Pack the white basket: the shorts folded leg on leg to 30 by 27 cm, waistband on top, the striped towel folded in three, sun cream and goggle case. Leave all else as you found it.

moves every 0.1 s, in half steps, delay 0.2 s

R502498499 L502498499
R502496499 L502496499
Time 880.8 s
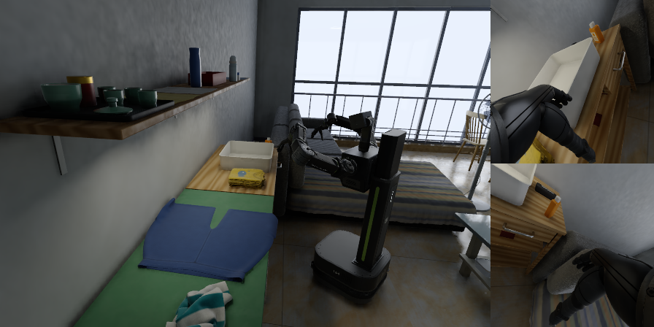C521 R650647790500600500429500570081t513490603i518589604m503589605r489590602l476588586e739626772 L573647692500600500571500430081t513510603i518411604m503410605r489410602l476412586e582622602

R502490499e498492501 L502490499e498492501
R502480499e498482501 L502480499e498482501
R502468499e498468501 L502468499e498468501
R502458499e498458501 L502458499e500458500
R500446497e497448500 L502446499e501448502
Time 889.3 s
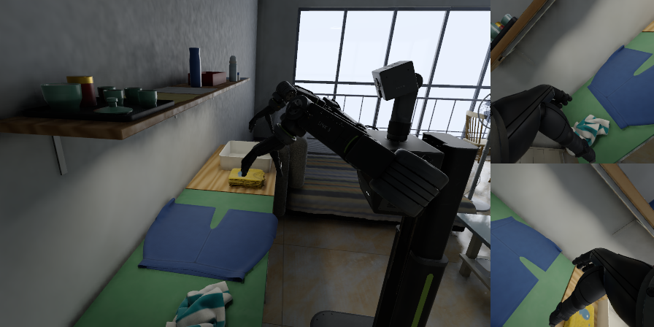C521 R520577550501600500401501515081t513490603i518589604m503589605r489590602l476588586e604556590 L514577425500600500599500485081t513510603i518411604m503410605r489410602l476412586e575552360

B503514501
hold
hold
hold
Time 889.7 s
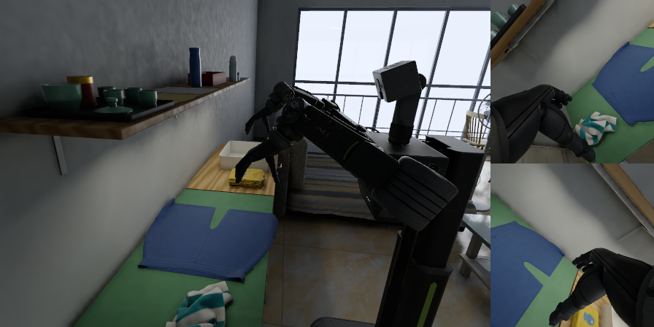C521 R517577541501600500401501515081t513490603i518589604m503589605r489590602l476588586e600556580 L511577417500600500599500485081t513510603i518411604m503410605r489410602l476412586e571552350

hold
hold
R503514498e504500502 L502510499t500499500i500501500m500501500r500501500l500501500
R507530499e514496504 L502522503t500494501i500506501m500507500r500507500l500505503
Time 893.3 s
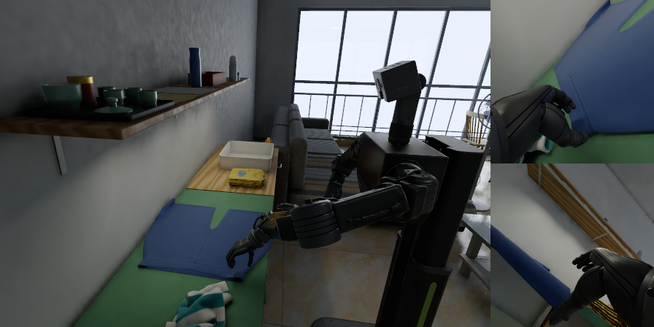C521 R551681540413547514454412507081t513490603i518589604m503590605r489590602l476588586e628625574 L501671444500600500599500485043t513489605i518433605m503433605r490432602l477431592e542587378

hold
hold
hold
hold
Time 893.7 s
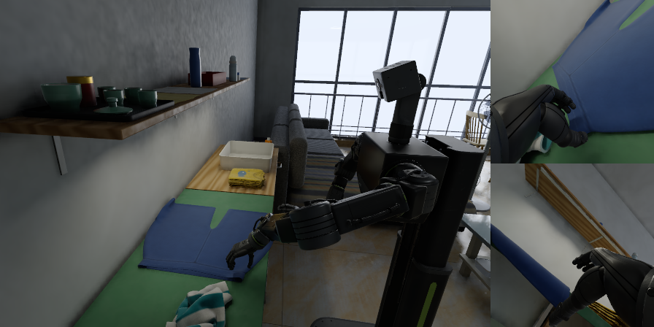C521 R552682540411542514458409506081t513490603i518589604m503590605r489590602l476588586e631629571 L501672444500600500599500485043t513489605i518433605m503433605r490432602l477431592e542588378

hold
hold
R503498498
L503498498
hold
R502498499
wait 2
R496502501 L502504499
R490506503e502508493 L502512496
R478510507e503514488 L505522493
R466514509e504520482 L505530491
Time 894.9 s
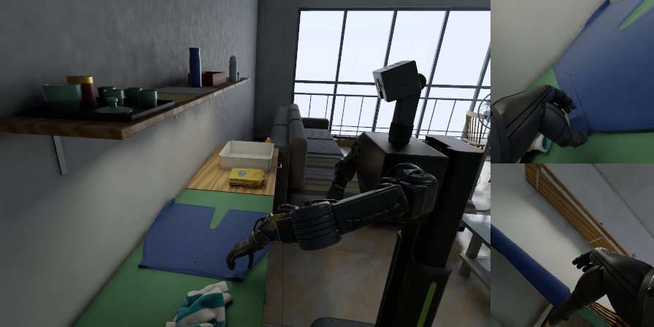C521 R551682540410542514458409506081t513490603i518589604m503590605r489590602l476588586e631629571 L501672444500600500599500485043t513489605i518433605m503433605r490432602l477431592e542588378

R457514511e502522480 L505532493
R455510510499500498500e501524479 L503530495
R452506510e497522480 L503526498
R452502510e492518483 L502520499
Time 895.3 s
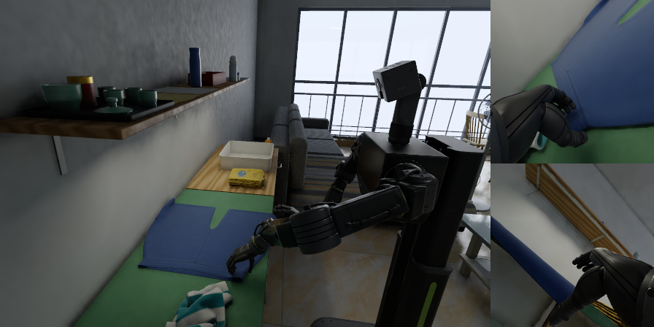C521 R546685541410542514459409506081t513490603i518589604m503590605r489590602l476588586e632632569 L502677443500600500599500485043t513489605i518433605m503433605r490432602l477431592e542590378

R461500508 L502516499
R469500506
hold
Lm500500501
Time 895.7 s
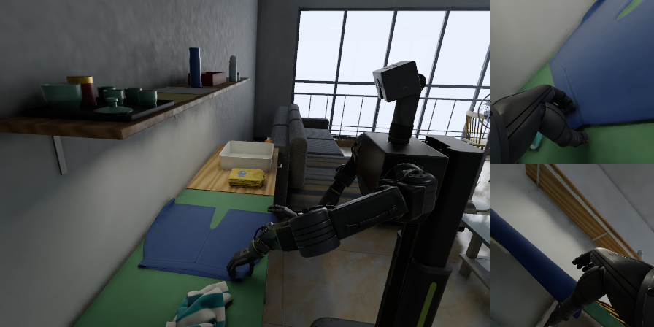C521 R539685543411543514458410507081t513490603i518589604m503590605r489590602l476588586e631635566 L502680443500600500599500485043t513489605i518433605m503433605r490432602l477431592e542593379

R497498500
hold
hold
hold
R502498499t500502501i500498501m500497500r500497500l500498501 Lt500497500i500502500m500503500r500503500l500502500
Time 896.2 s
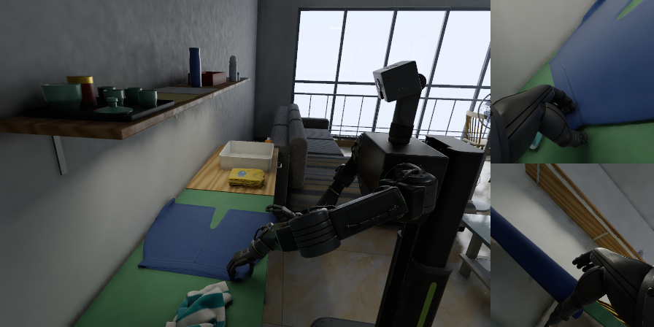C521 R537685543411543514458410507081t513490603i518589604m503590605r489590602l476588586e630636566 L502680443500600500599500485043t513489605i518433605m503433605r490432602l477431592e542593379

R504498499t500504501i500495501m500495500r500495500l500497502 Lt500495500i500505500m500505500r500505500l500504500
R506496498t500504501m500495500r500495500 Lt500495500r500505500l500504500
R506496498t500505501i500495500m500495500r500495500 Lt500495500i500505500m500505500r500505500l500504500
R506494498t500506500i500495500m500495500r500495500l500497502 Lt500496500i500505500m500505500r500505500l500504500
R506496498i500495500m500495500r500495500l500496502 Lt500496500i500505500m500505500r500505500l500505500
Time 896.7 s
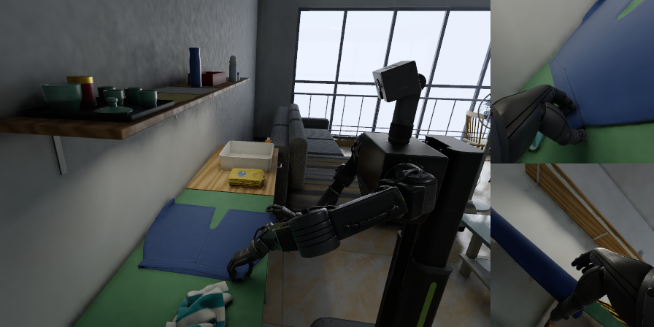C521 R537685543411543514458410507078t513493604i518584605m503585605r490585602l476585587e630635566 L501680443500600500599500485036t513484605i518436605m503436605r490437602l477435592e542593379

R507496499t500504500i500495500m500495500r500495500 Lt500496500i500505500m500505500r500505500l500505500
R507496499t500505500i500495500m500495500r500495500l500497501 Lt500495500i500505500m500505500r500505500l500505500
R509494498t500505500i500495500m500495500r500495500l500497501 Lt500495500i500506500m500506500r500505500l500505500
Rt500505500i500495500m500495500r500495500 Lt500495500i500506500r500505500l500505500
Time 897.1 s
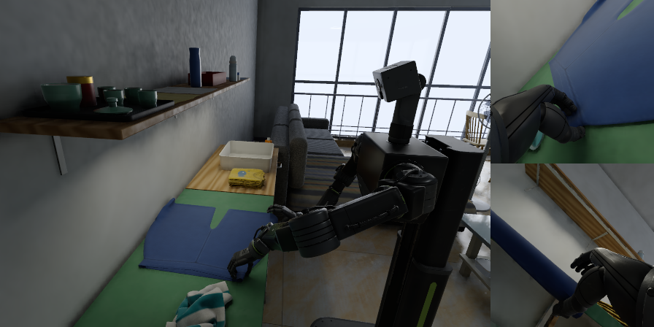C521 R538685543411543514458410507066t513500605i518577605m503579605r490579602l476581589e630635566 L501680443500600500599501485028t513480605i518440606m503438606r490443602l477441592e542593379

R508494497t500505500i500495500m500495500r500495500l500495502 Lt499495500i500507500m500501500r500505500l500506500
R506496498t500505500i500495500m500495500r500495500l500490502 Lt499495499i500508499r500505500l501506500
R506496498t500505500i500495500m500495500r500495500 Lt499494499i500508499m500500499r500506500l501506500
R506496498t500504500i500495500m500495500r500495500 Li500504499r500506500l500506500
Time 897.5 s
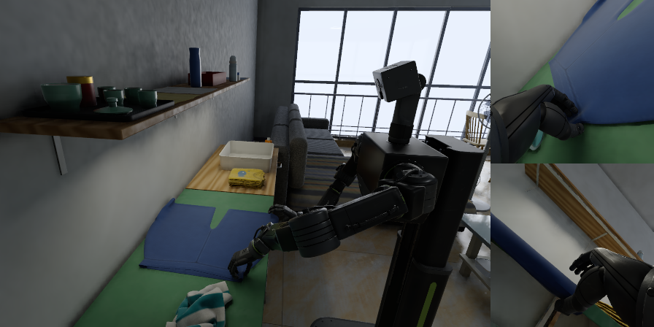C521 R539684543411543514458410507054t513506605i518571605m503572605r490572602l476577591e631635567 L501680443499600500599501485021t513475605i518443606m503440606r490449602l476447592e542593379

R506496498t500504500i500495500m500495500r500495500l500496500 Lt500496500r500506500l500506500
R506494498t500504500i500495500m500495500r500495500l500496500 Lt500497500r500506499l500506500
R506494498t500504500i500495500m500495500r500495500l500496500 Lt500497500r500506499l500506500
R506494498t500504500i500495500m500495500r500495500l500496500 Lt500496500r500505500
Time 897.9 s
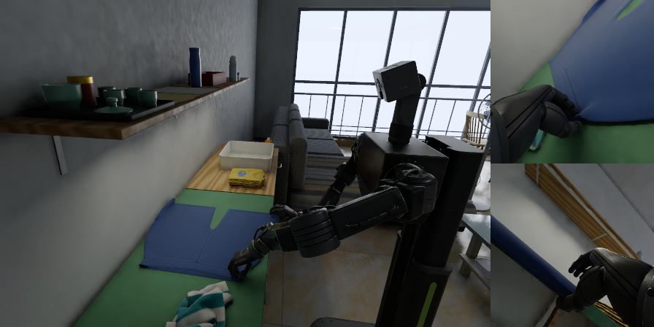C521 R540684543411543514458410507043t513510605i517565605m504566605r490566602l477568592e632634567 L501680443500600500599500485014t512470604i518446606m503440605r489456603l477455592e542593379

R506496498t500504500i500495500m500495500r500495500l500496500 L503504498t500496500
R506496498t500504500i500495500m500495500r500495500l500496500 Lt500495500
R506496498t500505500i500495500m500495500r500495500l500495500 Lt500495500
R506496498t500505500i500495500m500495500r500495500l500495500 Lt500495500
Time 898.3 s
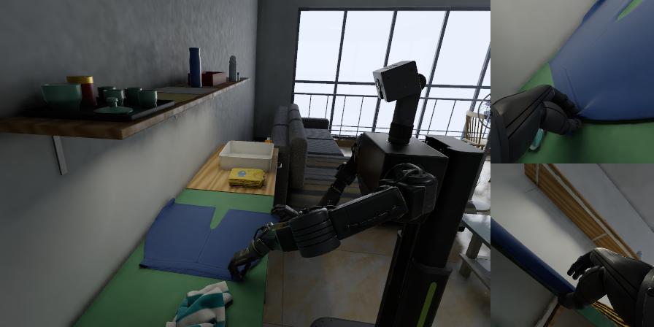C521 R541683543411543514458410507032t513515605i517559605m504560605r490560602l477562592e632634568 L501680443500600500599500485011t513467605i518446606m503440605r489461603l476460592e542593379

R507496499t500505500i500495500m500495500r500495500l500495500 Lt500494499r500501499
R507496499t500505500i500495500m500495500r500495500l500495500 Lt502482492i499511497m500505499r500489499l500490500
R507494499t500505500i500495500m500495500r500495500l500494500 Lt504468480i499520492m500509497l500488500
R506494498t499505500i500495500m500495500r500495500l500494500 Lt507461469i499526487m501513495
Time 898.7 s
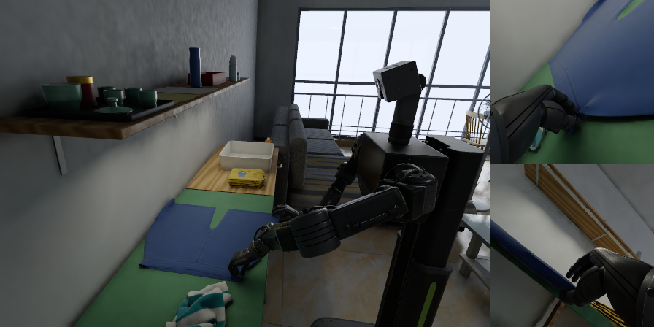C521 R541683542411543514458410507022t513520605i517554605m504555605r490555602l477557592e633633568 L501680443500600500599500485008t513464605i518446606m503440605r489461603l476460592e542593379

R506494498t499505500i500495500m500495500r500495500l500494500 Lt506465472i499527488l501496500
R506496498t500505500i500494500m500495500r500495500l500494500 Li499527488m501509497
Rt500506500i500494500m500495500r500495500l500494500
R503498498t500506500i500494499m500495500r500495500l500494500
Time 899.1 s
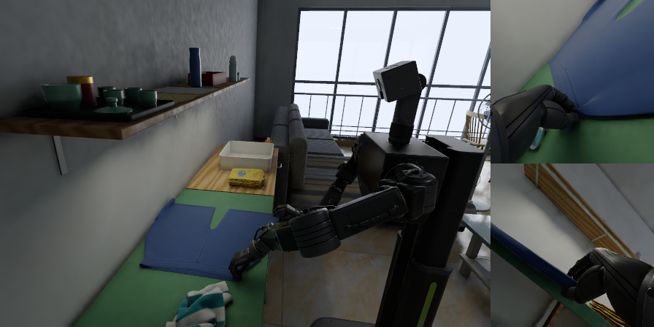C521 R542682542411543514458410507010t513525605i517548606m504549605r490549602l477550592e633633568 L502680443500600500599500485000t513456602i518445606m504445604r489450602l477448592e542593379

Rt500506500i500494498m500495500r500495500l500494500
Rt500507499i500494498m500494499r500494500l501495500
Rt500507499i500496499m500496499
Rt502522492i499489496m500494497
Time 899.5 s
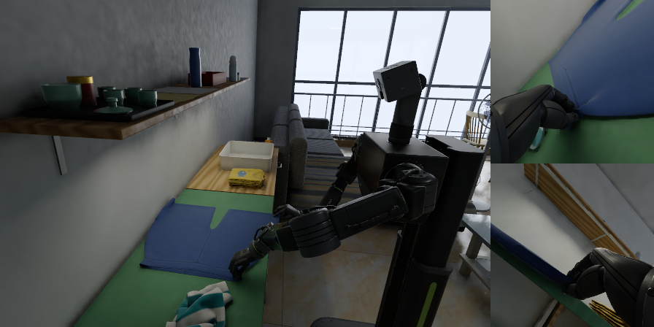C521 R543682542411543514458410507002t513529606i518543606m503543606r490542603l476542592e633633569 L502680443500600500599500485000t513456602i518445606m504445604r489450602l477449592e542593379

Rt505538480i497480490m501489494
Rt508547467i495473484m502485490
hold
Rt508546468
Rm502485491
hold
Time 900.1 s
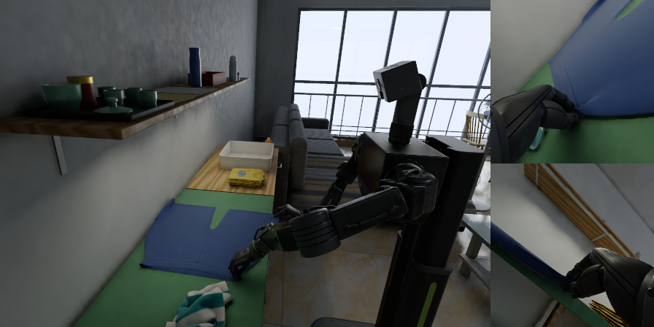C521 R543682542411543514458410507000t511532605i519542606m502542606r490538603l477540592e633633568 L502680443500600500599500485000t513456602i518445606m504445604r489450602l477449592e542593379

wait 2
R504492499 L503496498
R506484498500500497500 L503486498
R513472497499500493500 L506476498
R522466495500500490500 L510468497
R532464495497500487500 L519468495500500503500
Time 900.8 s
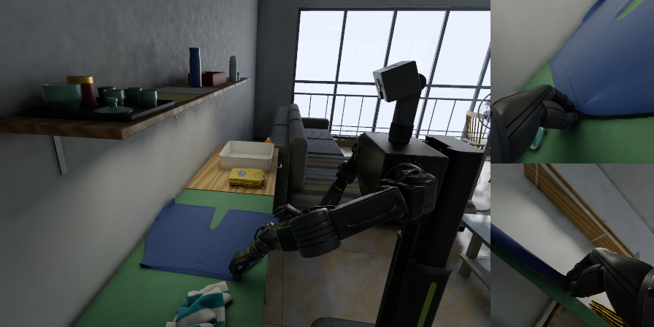C521 R543681542411543514458410507000t512532605i519542606m504542606r490538603l477540592e634632569 L502680443500600500599500485000t513456602i518445606m504445604r489450602l477449592e542593379

R539470495497500487500 L526472495
R542474492498500484500 L535478493501500507500
R547478491498500484500 L542482492502500509500e510498480
R552480492498500484500 L554486491501500512500e511500476
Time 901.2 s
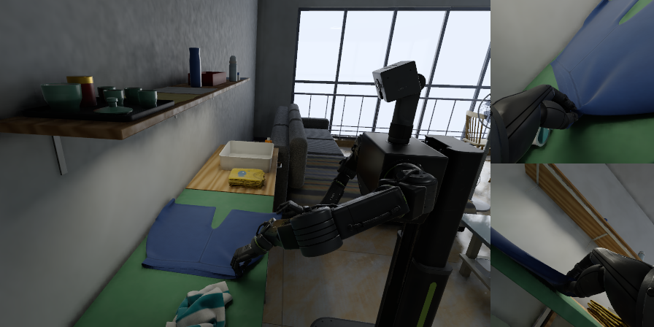C521 R546676542414549514452413508000t512532605i519542606m504542606r490538603l477540592e637627573 L504675442499600500599501485000t513455602i518445606m504445604r489450602l477449592e543590376

R558482490498500484500 L563488489503500513500
R564484491498500484500 L573490486502500516500
R565488489498500484500 L579492487504500518500
R559492491498500484500 L570496488502500516500
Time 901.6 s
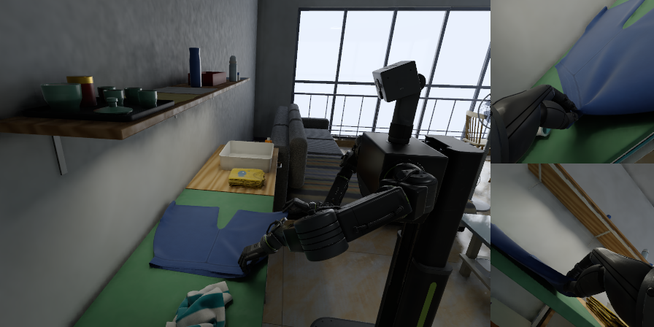C521 R553674541418555513445417509000t512532605i519543606m504542606r490538603l477540592e640620577 L509673441494600501599506485000t513455602i518445606m504445604r489450602l477449592e545591373

R548494493 L557498491503500513500e510518490
R530496496499500493500 L536500494e505510496
R516498498 L519498495501500504500
hold
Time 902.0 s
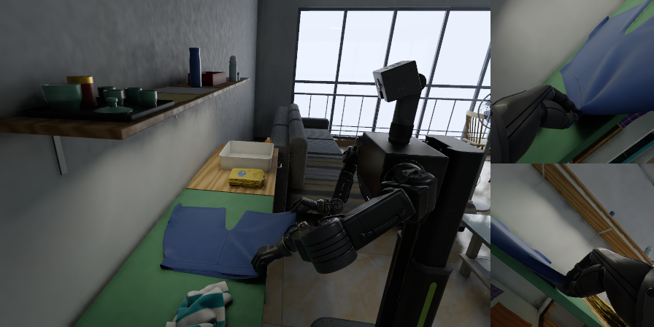C521 R563672539424563512438423510000t512532605i519542606m504542606r490538603l477540592e643614580 L521672440485599502598515485000t513455602i518445606m504445604r489450602l477449592e548594369

L503498498
hold
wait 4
B496500500
B483500500
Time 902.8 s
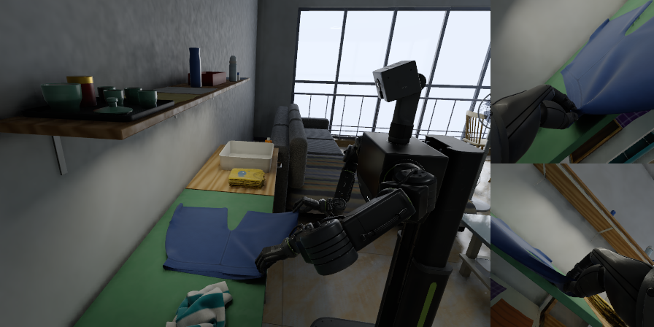C521 R565672539425564512436424510000t512532605i519542606m504542606r490538603l477540592e643613580 L523672439483599503597517485000t513455602i518445606m504445604r489450602l477449592e548595369

B467500500
B454500500
B450500500
L506498498 B454500500
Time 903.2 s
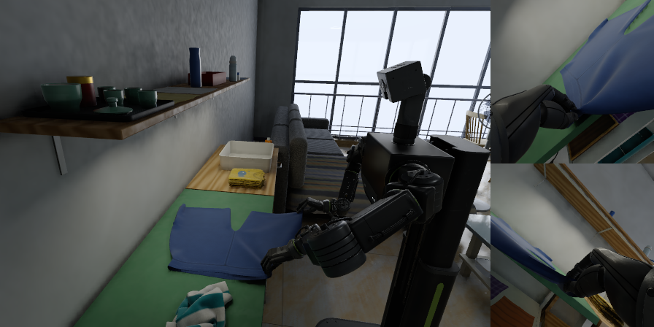C521 R570673538425565512436424510000t512532605i519542606m504542606r490538603l477540592e649613579 L528673439484599503597517485000t513455602i518445606m504445604r489450602l477449592e554595368

B467500500
B484500500
hold
hold
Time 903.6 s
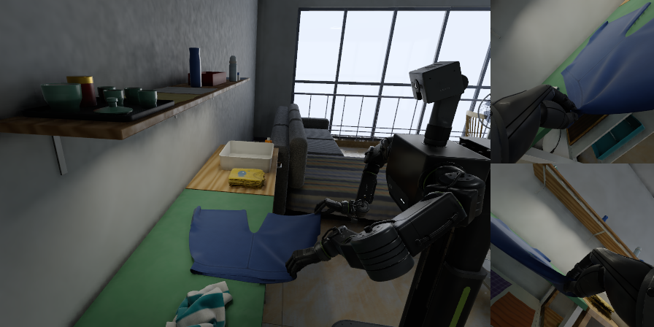C521 R590672535424564512437423510000t512532605i519542606m504542606r490538603l477540592e667614576 L549671435482598503597518485000t513455602i518445606m504445604r489450602l477449592e572595365

hold
hold
Lt506467474
hold
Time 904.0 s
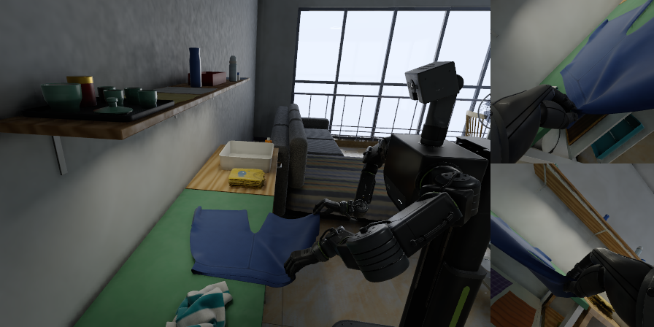C521 R589672535425565512436424510000t512532605i519542606m504542606r490538603l477540592e668613576 L548672436483599503597517485000t513455602i518445606m504445604r489450602l477449592e573595365

hold
hold
Lr500501500
hold
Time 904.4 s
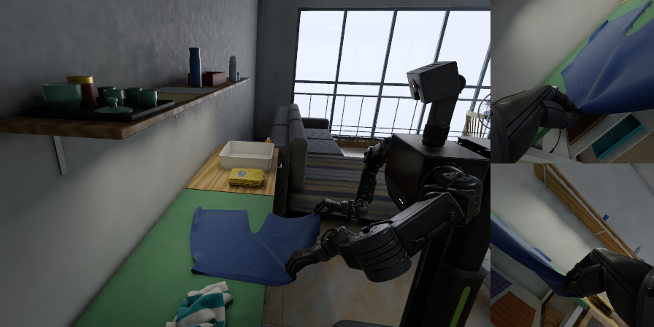C521 R590672535425564512436424510000t512532605i519542606m504542606r490538603l477540592e668613576 L548672435483599503597517485000t513455602i518445606m504445604r489450602l477449592e573595365

hold
hold
hold
R497488500500500497500 L499494498
R490476500499500493500 L497488500
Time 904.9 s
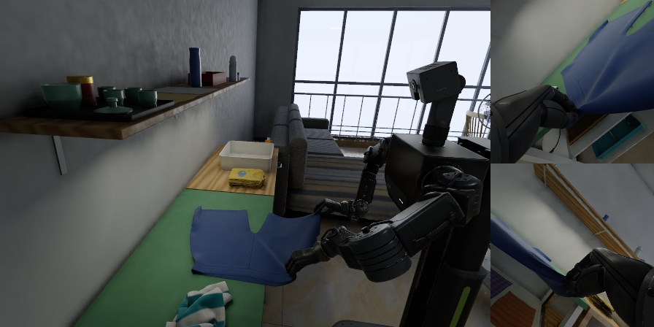C521 R590672535425564512436424510000t512532605i519543606m504542606r490538603l477540592e668613576 L548672435483599503597517485000t513455602i518445606m504445604r489451602l477449592e573595365

R481456502499500488500 L493480501500500497500
R472442504498500484500 L490474500
R465430504497498480500 L484468500499500496500
R458422505495498478500 L480464500499500496500
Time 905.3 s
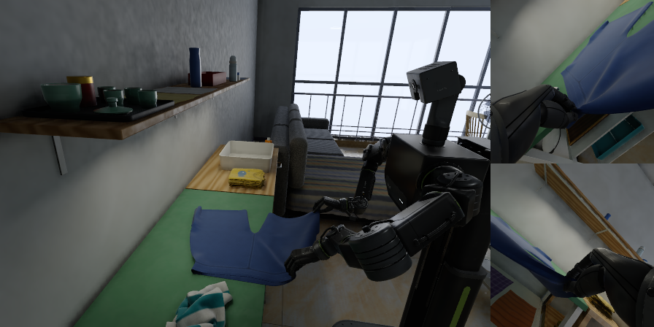C521 R588669535427567512433426511000t512532605i519542606m504542606r490538603l477540592e667611577 L547670436484599503597517485000t513455602i518445606m504445604r489451602l477449592e573594365

R452420504496498475500 L478462502499500496500
R448420505496500475500 L476462501501500494500
R445422505496500475500 L476464501499500493500e496466501
R444426506496500475500 L474466503e496468501
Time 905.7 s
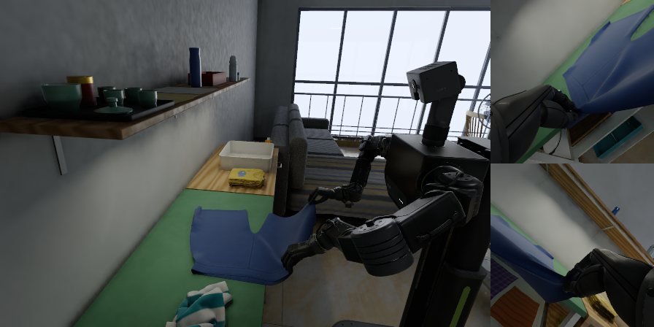C521 R581658536436576510425435512000t512533605i519542606m504542606r490538603l477540592e664601582 L544665436486599502598514485000t513455602i518445606m504445604r489451602l477449592e573590364

R442430507496498475500 L472466504498500494500e494468505
R441434509496498475500 L472466504498500494500e495472504
R438436508496498475500 L470468504499500493500e495470504
R433438509496500475500 L467468503499500493500
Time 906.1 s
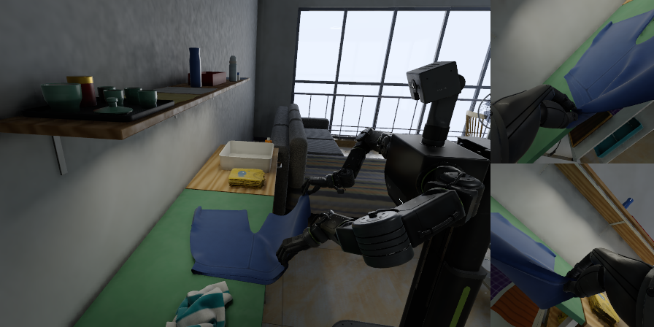C521 R573647538447584509417446513000t512533605i519542606m504542606r490538603l477540592e660592584 L540660437489599502598511485000t513455602i518445606m504445604r489451602l477449592e572585364

R429440510496500475500 L465470504499500493500
R426442510495500474500 L465470504499500493500
R423444509495500474500 L462472504499500493500
R422448508496500475500 L461472505499500493500
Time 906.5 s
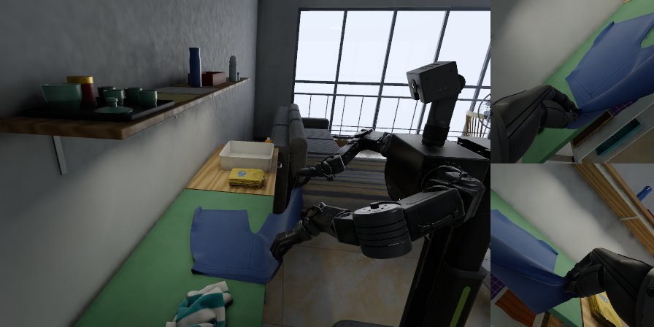C521 R562638540459591507410458514000t512532605i519543606m504543606r490538603l477540592e656592584 L535656437494600501599507484000t513455602i518445606m504445604r489451602l477449592e571581365

R424454507494498477500 L461474505499500493500
R428460506495498478500 L464478503498500494500
R440468504496498482500 L470482504499500496500
R452474504497498487500 L478486502499500496500
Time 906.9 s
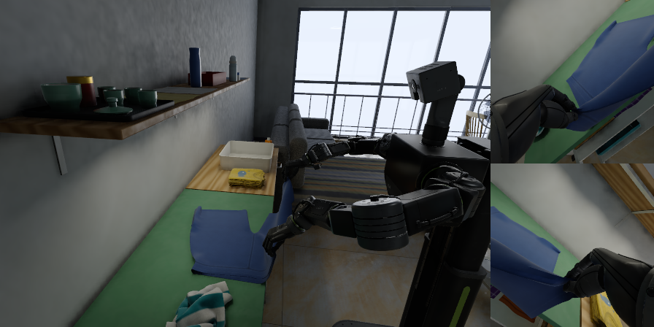C521 R552632541470595505406470515000t512532605i519543606m504543606r490538603l477540592e647601582 L530652438497600501599503485000t513455602i518445606m504445604r489451602l477449592e571578366

R471482502 L486490501
hold
R497496500502500499500
hold
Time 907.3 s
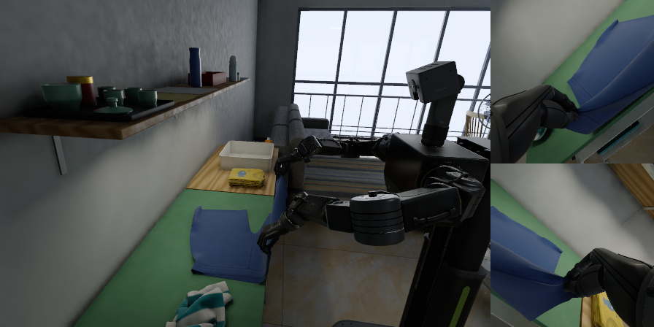C521 R543627542479598503403479515000t512533605i519542606m504543606r490538603l477540592e637605579 L525650439500600500599500485000t513455602i518445606m504445604r489451602l477449592e570576368

R502498499
hold
hold
hold
hold
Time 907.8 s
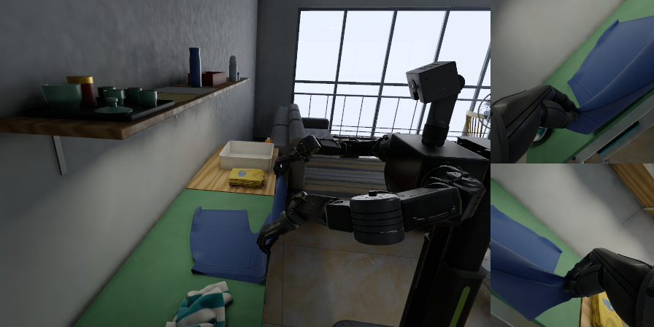C521 R543627542479598503403479515000t512533605i519543606m504543606r490538603l477540592e636605579 L525650439500600500599500485000t513455602i518445606m504445604r489451602l477449592e570576368

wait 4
B502500500
B509500500
B520500500
B531500500
B540500500
B548500500
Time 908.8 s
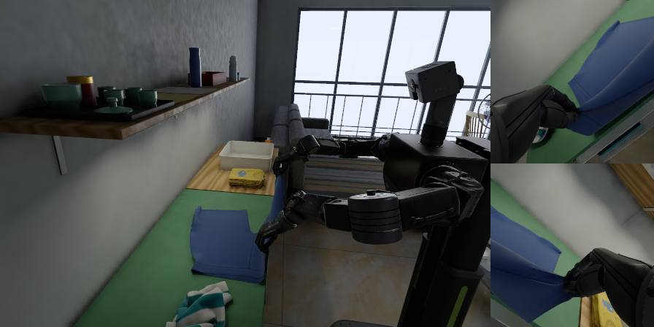C521 R540627543479598503403479515000t512533605i519543606m504543606r490538603l477540592e632605580 L522649439500600500599500484000t513455602i518445606m504445604r489451602l477449592e566576368

B553500500
B555500500
B555500500
B552500500
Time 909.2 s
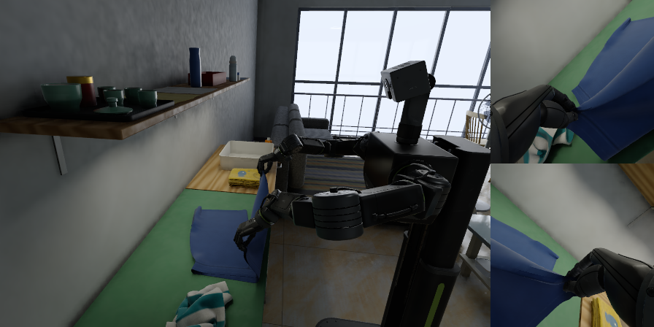C521 R523627545479598503403479515000t512533605i519543606m504543606r490538603l477540592e614605582 L506650442500600500599500484000t513455602i518445606m504445604r489451602l477449592e548576371

B547500500
B539500500
B530500500
B519500500
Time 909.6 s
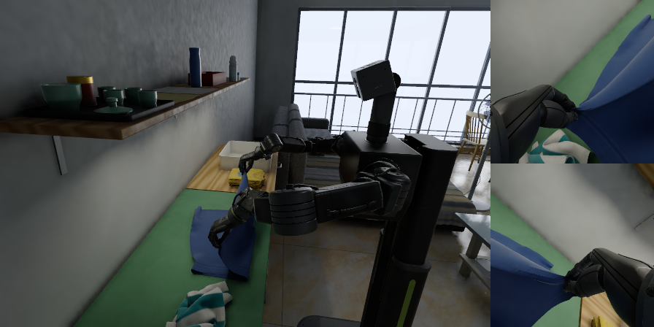C521 R499627549480598503403479515000t512533605i519543606m504543606r490538603l477540592e593605586 L482650445500600500599500485000t513455602i518445606m504445604r489451602l477449592e527576374

hold
L506496498
hold
hold
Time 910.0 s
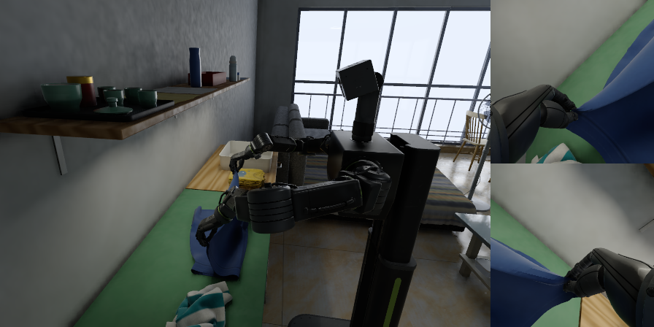C521 R491627550480598503403479515000t512533605i519543606m504543606r490538603l477540592e585605587 L473650447500600500599500484000t513455602i518445606m504445604r489451602l477449592e518576375

hold
hold
hold
hold
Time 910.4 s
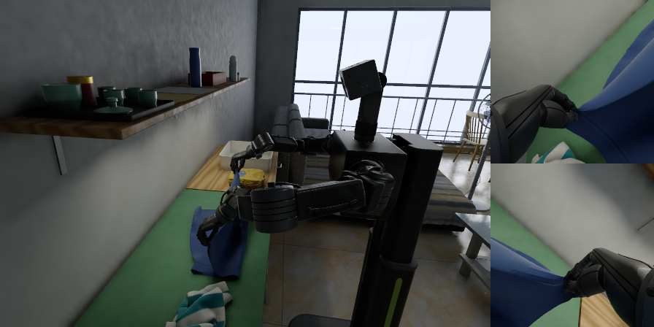C521 R491627550479598503403479515000t512533605i519543606m504543606r490538603l477540592e584605587 L474650447500600500599500485000t513455602i518445606m504445604r489451602l477449592e518576376

hold
hold
hold
hold
